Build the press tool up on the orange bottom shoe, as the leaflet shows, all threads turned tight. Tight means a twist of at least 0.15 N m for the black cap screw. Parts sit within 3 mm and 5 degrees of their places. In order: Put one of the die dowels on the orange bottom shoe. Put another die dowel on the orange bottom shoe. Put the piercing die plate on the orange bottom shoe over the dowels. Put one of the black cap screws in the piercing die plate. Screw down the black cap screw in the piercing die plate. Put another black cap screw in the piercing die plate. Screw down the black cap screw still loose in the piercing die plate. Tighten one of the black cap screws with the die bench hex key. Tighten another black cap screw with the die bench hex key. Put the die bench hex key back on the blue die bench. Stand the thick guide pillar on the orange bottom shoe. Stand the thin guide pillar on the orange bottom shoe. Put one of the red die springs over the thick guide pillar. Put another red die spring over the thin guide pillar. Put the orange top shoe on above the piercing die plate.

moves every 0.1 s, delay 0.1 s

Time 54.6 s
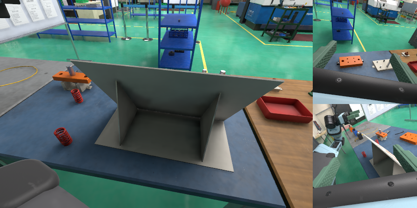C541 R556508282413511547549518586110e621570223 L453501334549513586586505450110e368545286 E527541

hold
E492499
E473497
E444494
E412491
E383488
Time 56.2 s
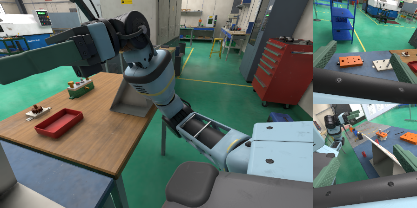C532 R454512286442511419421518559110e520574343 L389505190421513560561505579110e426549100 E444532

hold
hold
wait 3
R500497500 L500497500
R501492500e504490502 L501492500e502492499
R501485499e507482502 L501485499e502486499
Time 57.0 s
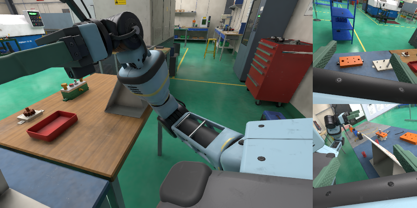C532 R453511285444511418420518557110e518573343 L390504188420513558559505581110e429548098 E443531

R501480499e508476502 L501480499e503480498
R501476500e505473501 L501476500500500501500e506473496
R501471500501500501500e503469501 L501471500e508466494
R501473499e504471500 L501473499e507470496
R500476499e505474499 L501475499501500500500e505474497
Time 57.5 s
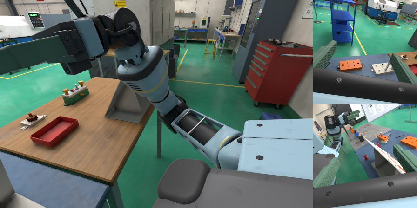C532 R451510286444512418420517557110e518570345 L388503189420512558559505581110e430545098 E443531

R500478500e505476499 L500477500e504476497
R500478500e505476499 L501477500e505474497
R501479500e505477498 L501479499e505477497
R501478499e506477497 L501479499e506477496
R501478499e507475497 L500478500e507474496
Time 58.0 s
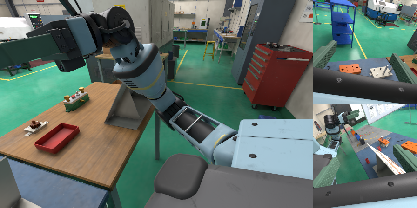C532 R448510288444511418420516557110e516569347 L385503191420511558559505581110e428544099 E443532

R500476500500500501500e507473497 L501476500500500501500e509470495
R500479500e507476496 L501478500e509472494
R500481500e508477495 L500481500e509473494
R500480500e509475494 L500480500e513468492
R499482501500500499500e510475493 L499483501e517462490
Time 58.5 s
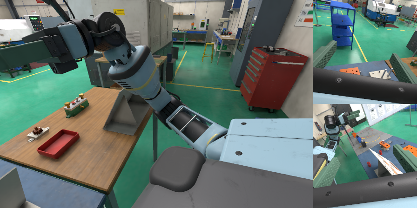C532 R442512292444511418420516557110e514570349 L379505195419511558559505581110e427543100 E443531

R498487501e512478492 L498485501e520460489
R497493501500500499500e511484492 L497493502499500499500e519463490
R496501503499501498500e507494496 L496502502499500498500e514474494
R497504502 L497504502e506489498
hold
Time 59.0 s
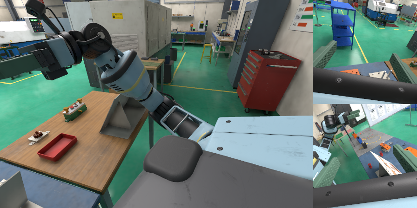C532 R431518299444511418420517557110e510572351 L368511202420512558559505581110e427536101 E443531

L501496499
L501498499500500500500
hold
L501498500 B500499497
B499498490
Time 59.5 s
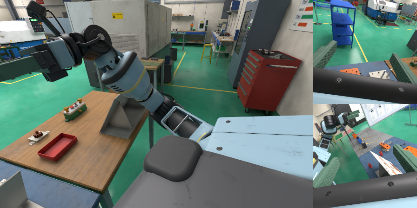C532 R431518299444511418420518558110e510572351 L368512202420513558559505580110e427535101 E443531

B498496482
B497494474
B496493466
B495491458
B494490451
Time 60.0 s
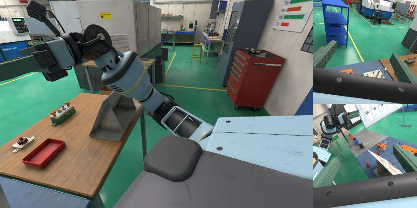C532 R431518299443511418420518558110e510572351 L368511202420513558559505580110e428535101 E443531

B493488445
B492487439
B492486433
B491485428
B491485425
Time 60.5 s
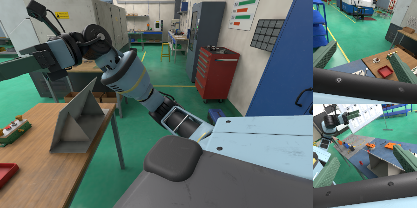C532 R431518299443511418420518558110e510572351 L368511202420513558559505581110e428534101 E443531

B491484422
B490483419
B489483417
B489483417
B490483417
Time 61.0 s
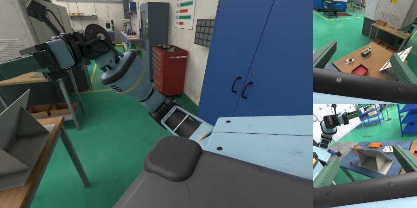C532 R432518299443511418420518558110e511572351 L368511202420513558559505581110e428534101 E443532

B490483418
R499500500 B490483418
B490484421
B491485425
B491485429
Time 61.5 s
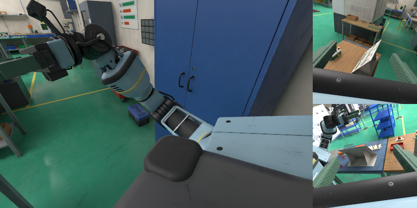C532 R431518299443511418420518558110e510572351 L368511202420513558559505581110e428534101 E443532

B492486434
B493487439
B494489446
B494490452
B495491459
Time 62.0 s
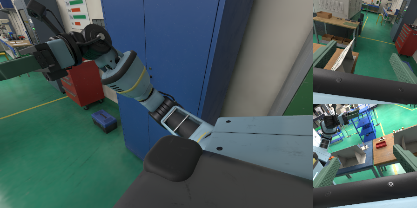C532 R431518299443511418420518558110e510572351 L368511202420513558559505581110e428534101 E443532

B496493466
B497495475
B498496483
B499498491
hold
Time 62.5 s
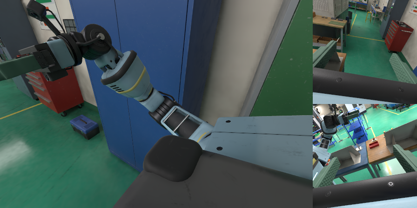C532 R431518299443511418420518558110e510572351 L368511202420513558559505581110e428534101 E443532

hold
hold
hold
hold
E502500
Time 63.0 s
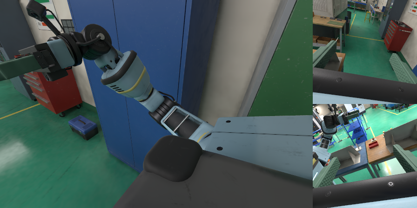C532 R431518299443511418420518558110e510572351 L368511202420513558559504580110e428535101 E443531

E516504
E542510
E576517
E607524
E631529
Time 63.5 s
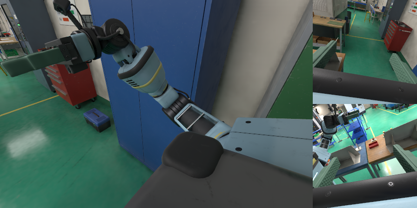C534 R443517308432511427429518568110e528571349 L366510222429513569570505571110e411534113 E451533

E643532
E643532
E630529
E605523
E571515
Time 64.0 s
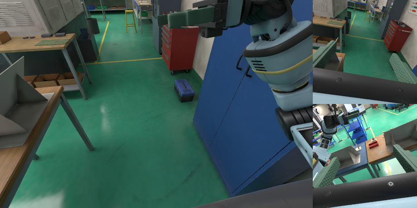C543 R513513328401511491493518598110e604567302 L398507314493513599600505507110e359530204 E493543

hold
hold
hold
hold
hold
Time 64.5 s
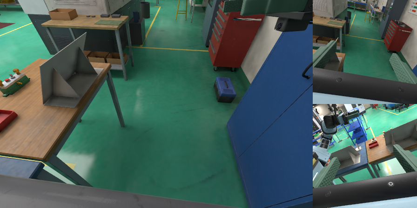C546 R537512323402511515517518597110e619566276 L422505338517513598598505482110e357529240 E507546

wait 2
B501500500
B504500500
B509500500
B514500500
B519500500
B524500500
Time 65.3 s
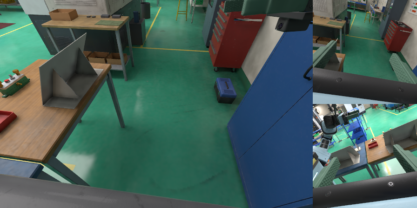C546 R537512323402511515517518597110e619566276 L422505338517513598598505482110e358529241 E507546

B528500500
B532500499
B536500499
B541500500
B545500500
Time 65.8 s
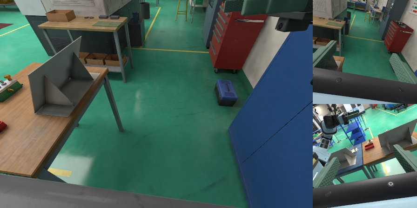C546 R537512323402511515517518597110e619566278 L422505338517513598598505482110e358529243 E507546

B549500499
B552500499
B555500500
B558501500
B562501499
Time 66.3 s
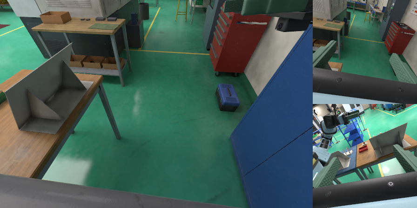C546 R537512323402511515517518597110e619566276 L422505338517513598598505482110e357529240 E507546

B565500499
B567500499
B569500499
B570500499
B572500499
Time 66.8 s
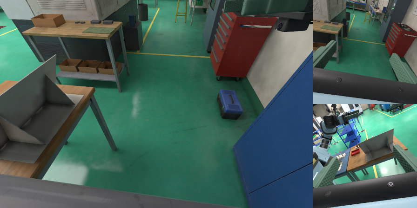C546 R537512323402511515517518597110e619566276 L422505338517513598598505482110e357529240 E507546

B573500499
B575500499
B575500499
B576500499
B575500500
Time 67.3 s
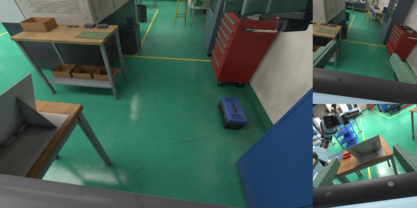C546 R537512323402511515517518597110e619566276 L422505338517513598598505482110e357529240 E507546

B576500500
B575500499
B575500499
B573500499
B571500499
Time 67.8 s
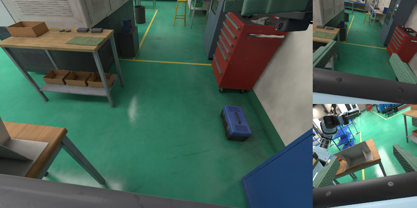C546 R537512323402511515517518597110e619566276 L422505338517513598598505482110e357529240 E507546

B569500499
B567500499
B565500499
B563501499
B560501500
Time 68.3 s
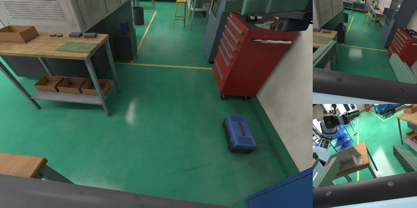C546 R537512323402511515517518597110e619566276 L422505338517513598598505482110e357529240 E507546

B557500500
B554500500
B550500499
B546500499
B542500499
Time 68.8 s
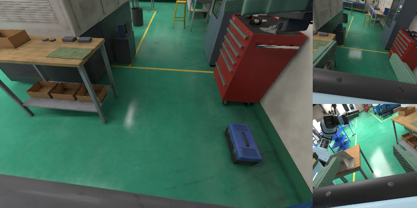C546 R537512323402511515517518597110e619566275 L422505338517513598598505482110e357529240 E507546

B538500500
B534500500
B529500500
B525500499
B521500500
